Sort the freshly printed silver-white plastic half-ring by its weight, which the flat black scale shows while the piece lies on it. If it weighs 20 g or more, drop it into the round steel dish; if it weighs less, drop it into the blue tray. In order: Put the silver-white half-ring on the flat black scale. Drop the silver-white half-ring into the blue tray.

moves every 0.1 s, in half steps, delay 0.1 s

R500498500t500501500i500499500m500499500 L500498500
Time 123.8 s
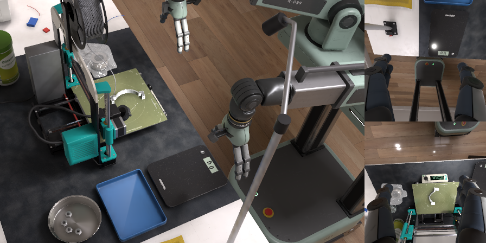C552 R525762545500600500546500411126t500425646i512574647m488574647e549706546 L563767433500600500454500589126t500575645i512426647m488426647e587709441

R494504496500502500500t500512500i500488500m500488500 L508498497
R488512490500508500500 L520498491
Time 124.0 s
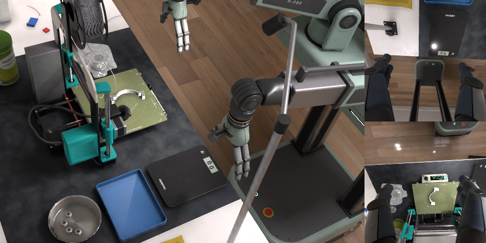C552 R525762545500600500546500411126t500426646i512573647m488573647e549706546 L563767433500600500454500589126t500575645i512426647m488426647e587709441

R470528477500518500500t500510499i500490499m500490499 L543498478
R451546464500528500500t500507499i500490499m500490499 L567498467
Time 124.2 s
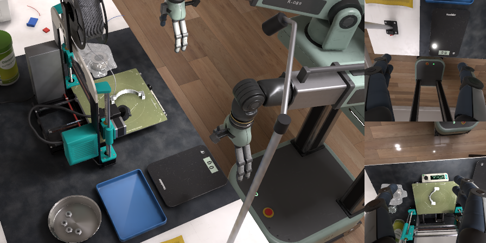C552 R523763544500600500543500410109t500436646i512562647m488562647e548706546 L565767432500600500454500589126t500575645i512426647m488426647e588709441

R434562453498536501500t500506500i500489500m500489500 L583500460
R424574447498542501500t500506500i500488500m500488500 L591500457
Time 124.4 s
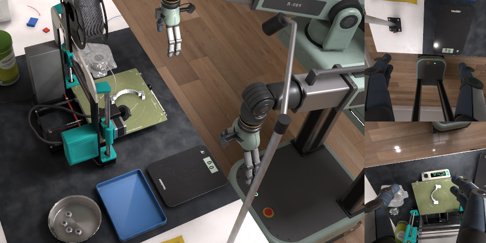C552 R519768540500600500535500406100t500440645i512557646m488557646e545709543 L572767429500600500454500589126t500575645i512426647m488426647e593709439

R420578444498546501500t500506500i500488500m500488500 L579500461
R418580444498546501500t500507500i500495500m500495500 L559498470
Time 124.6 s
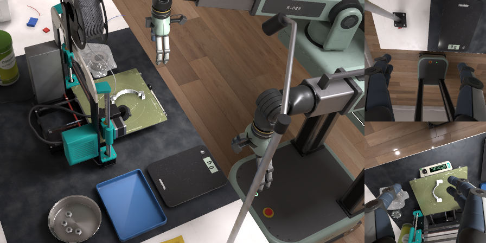C552 R512775535500600499522499402089t500443646i512550647m488550647e538714540 L580767425499600500454500589126t500575645i512426647m488426647e601710436

R421578445498544501500t500508500i500495500m500495500 L536498481
R424574449498542501500t500509500
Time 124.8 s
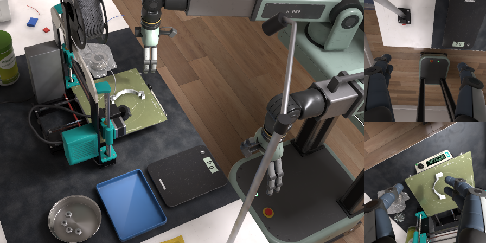C552 R504782530500600499508499400081t500447646i512546647m488546647e531720536 L585767423499600500454500589126t500575645i512426647m488426647e606710434

R438560456498536501500t500502500i500496500m500496500 L506498498
R454542467498526501500t500516499i500484499m500484499
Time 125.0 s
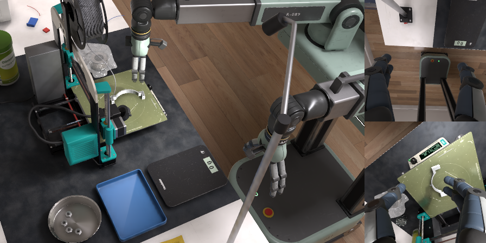C552 R496790525500600498493499400073t500453646i512543647m488543647e521728530 L586767422500600500454500589126t500575645i512426647m488426647e608710433

R474524482501516502500t500502500i500499500m500499500
Rt500503500i500499500m500499500
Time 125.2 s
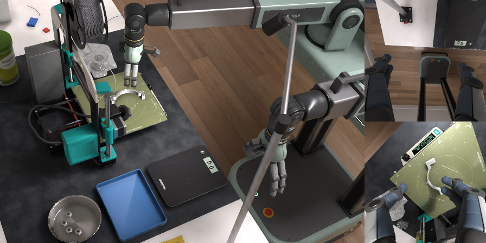C552 R494792523500600498488498401061t500459646i512537646m488537646e519730529 L586767422500600500454500589126t500575645i512426647m488426647e608710433

Rt500496500i500507500m500507500
hold
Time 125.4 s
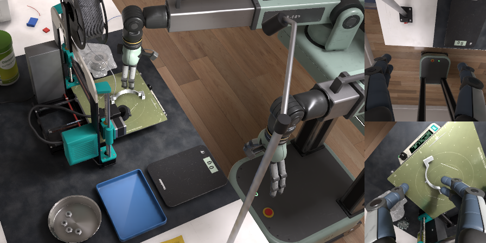C552 R493793522500600499486499401064t500458646i512539647m488539647e518731528 L586767422500600500454500589126t500575645i512426647m488426647e608710433

hold
hold
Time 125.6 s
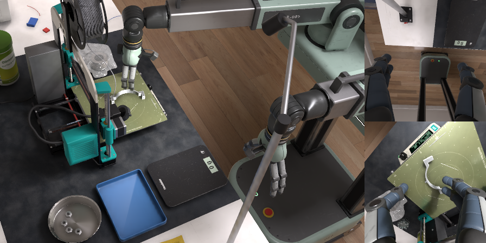C552 R493793522500600499486499401068t500457646i512542646m488542646e518731528 L586767422500600500454500589126t500575645i512426647m488426647e608710433

hold
hold
R500496500
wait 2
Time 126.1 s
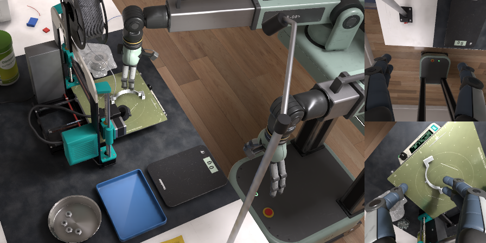C552 R493793522500600499486499401069t500456645i512542646m488542646e518731528 L586767422500600500454500589126t500575645i512426647m488426647e608710433

hold
R502516499t500507500i500493500m500493500
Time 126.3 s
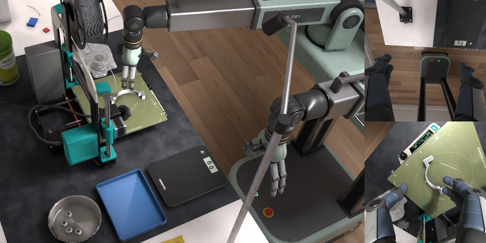C552 R493793522500600499486499401069t500456645i512542646m488542646e518731528 L586767422500600500454500589126t500575645i512426647m488426647e608710433

R504532499t500512500i500488500m500488500
R503542497t500512500i500488500m500488500
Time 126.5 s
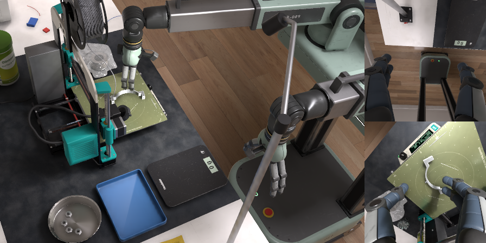C552 R493795522500600499486499401063t500459646i512539646m488539646e518731528 L586767422500600500454500589126t500575645i512426647m488426647e608710433

R501542497t500512500i500488500m500488500
R501538497t500512500i500488500m500488500
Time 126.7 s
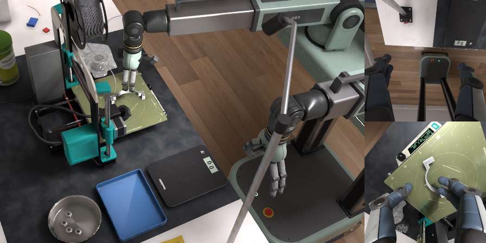C552 R493799522500600499486499401047t500467646i512532646m488532646e518735528 L586767422500600500454500589126t500575645i512426647m488426647e608710433

R504534499t500503500i500498500m500498500
R503528497t500511497i500492498m500492498
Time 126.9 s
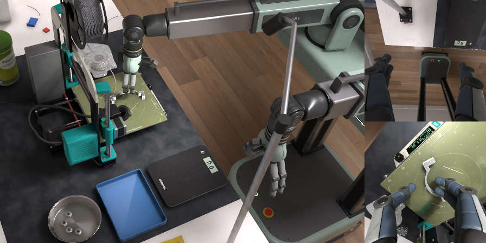C552 R493802522500600499486499401033t500474646i512525646m488525646e518738528 L586767422500600500454500589126t500575645i512426647m488426647e608710433

R504524499t500503499i500498500m500498500
R501518497t500513496i500490498m500490498
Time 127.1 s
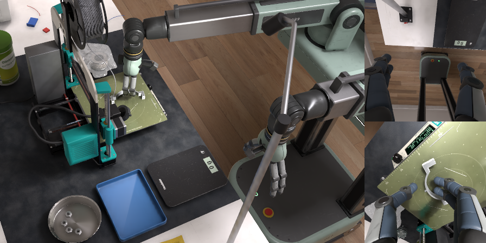C552 R494805522500600499486499401028t500478644i512523646m488523646e518740528 L586767422500600500454500589126t500575645i512426647m488426647e608710433

R501512497t500500501i500498501m500498501
Rt500506499i500495499m500495499
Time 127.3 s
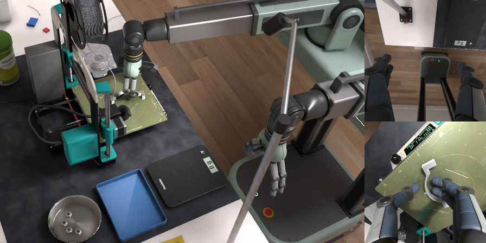C552 R494807522500600499486499401019t500483643i512519645m488519645e519742527 L586767422500600500454500589126t500575645i512426647m488426647e608710433

Rt500496502i500502501m500502501
Rt500496502
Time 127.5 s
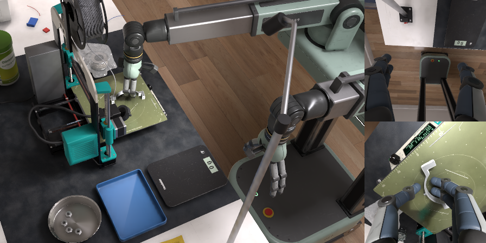C552 R494807522500600499486499401017t500483644i512518645m488518645e519743527 L586767422500600500454500589126t500575645i512426647m488426647e608710433

Rt500501502i500498501m500498501
hold
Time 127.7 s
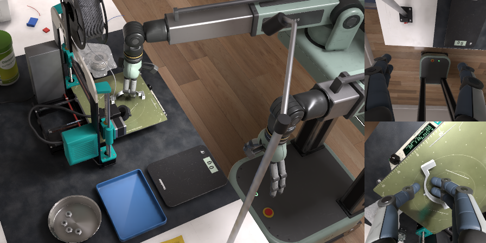C552 R494807521500600499486499401022t500481645i512519646m488519646e519743527 L586767422500600500454500589126t500575645i512426647m488426647e608710433

Rt500505500i500496500m500496500
Rt500506500i500495500m500495500
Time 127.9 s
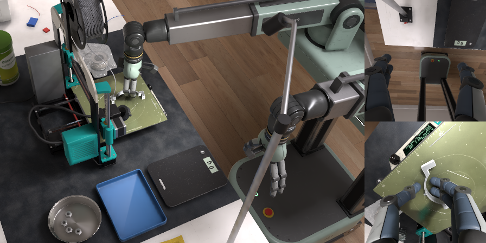C552 R494807522500600499486499401016t500484646i512517646m488517646e519743527 L586767422500600500454500589126t500575645i512426647m488426647e608710433

Rt500505500i500495500m500495500
Rt500505500
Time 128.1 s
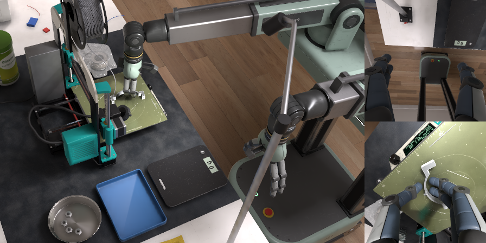C552 R494807522500600499486499401011t500487646i512515646m488515646e519743527 L586767422500600500454500589126t500575645i512426647m488426647e608710433

Rt500505500i500495500m500495500
Rt500505500i500495500m500495500
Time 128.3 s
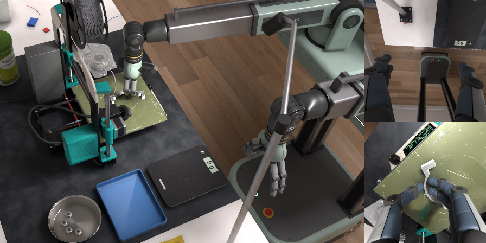C552 R494807522500600499486499401005t500490646i512512646m488512646e519743527 L586767422500600500454500589126t500575645i512426647m488426647e608710433

Rt500501500i500495500m500495500
Rt500505498i500497499m500497499
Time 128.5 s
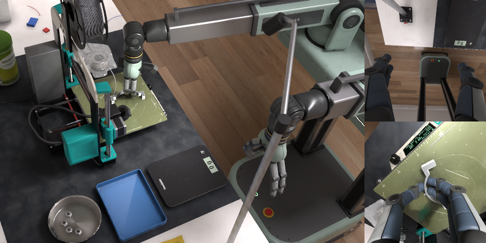C552 R494807522500600499486499401002t500491646i512510647m488510647e519743527 L586767422500600500454500589126t500575645i512426647m488426647e608710433

Rt500515492i500490495m500490495
Rt500524486i500483491m500483491
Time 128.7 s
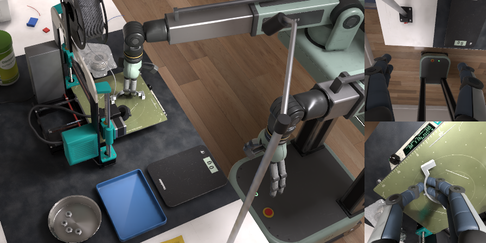C552 R494807521500600499486499401002t500491646i512510647m488509647e519743527 L586767422500600500454500589126t500575645i512426647m488426647e608710433

R500496500t500526484i500481490m500481490
R500492500
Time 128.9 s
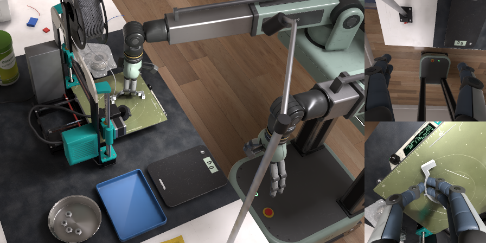C552 R494807522500600499486499401000t500492645i512509646m488509646e519743527 L586767422500600500454500589126t500575645i512426647m488426647e608710433

R500488500
R500484500t500524486
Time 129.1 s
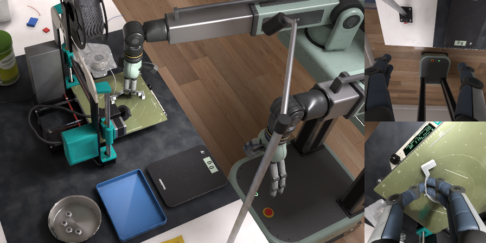C552 R494807521500600499486499401000t500493645i512509646m488509646e519743527 L586767422500600500454500589126t500575645i512426647m488426647e608710433

R501480502
R501478502 L502498499
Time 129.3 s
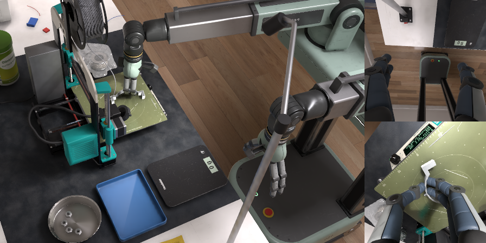C552 R494806521500600499486499401000t500493645i512509646m488509646e519742527 L586767422500600500454500589126t500575645i512426647m488426647e608710433

R501476502
R501474502i500479489m500479490
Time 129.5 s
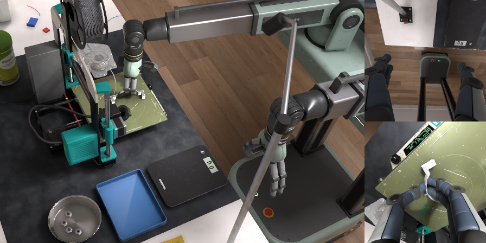C552 R494805521500600499486499401000t500494644i512510647m488510646e519741527 L586767422500600500454500589126t500575645i512426647m488426647e608710433

R502470499
R504474494
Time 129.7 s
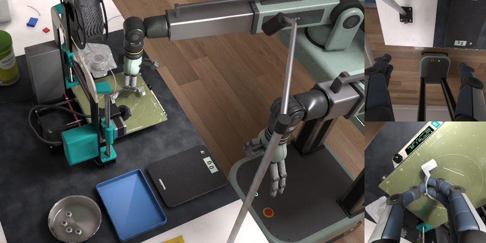C552 R494802522499600499486499401000t500494644i512510647m488510647e519739527 L586767422500600500454500589126t500575645i512426647m488426647e608710433

R509472488
R511470483
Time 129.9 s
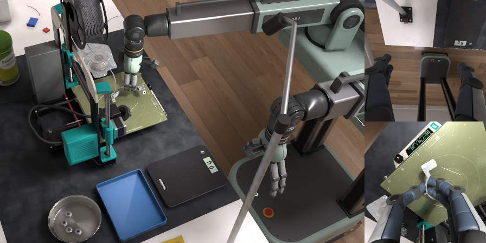C552 R494800521500600499486499401000t500494644i512510647m488510647e519736527 L586767422500600500454500589126t500575645i512426647m488426647e608710433

R512476485
R507486491
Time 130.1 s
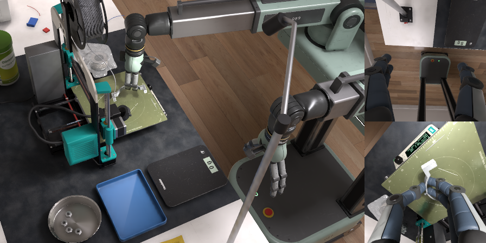C552 R495798519499600499486499401000t500494644i512510647m488510647e520735526 L586767422500600500454500589126t500575645i512426647m488426647e608710433

hold
hold
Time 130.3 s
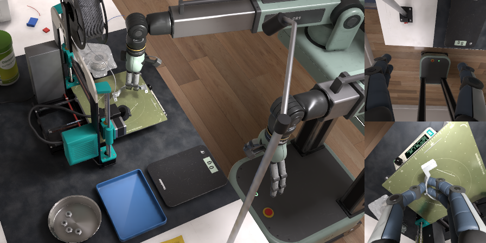C552 R496797519500600499486499401000t500494644i512510647m488510647e521734525 L586767422500600500454500589126t500575645i512426647m488426647e608710433

Rt500522487m500478489
hold
R504498494
R512500485498504501500
R526502465496510501500
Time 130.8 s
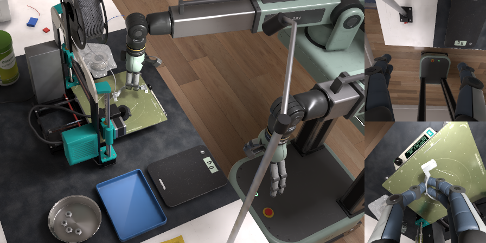C552 R496797519500600499486499401000t500494644i512510647m488510647e521734525 L586767422500600500454500589126t500575645i512426647m488426647e608710433

R543506442497516503500
R560508419498520505500
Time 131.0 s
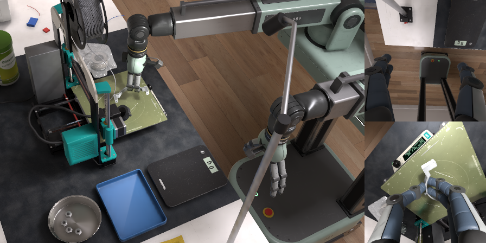C552 R498797516499600498483498401000t500494644i512510647m488510647e523734523 L586767422500600500454500589126t500575645i512426647m488426647e608710433

R571508407496526506500
R576510398494528506500
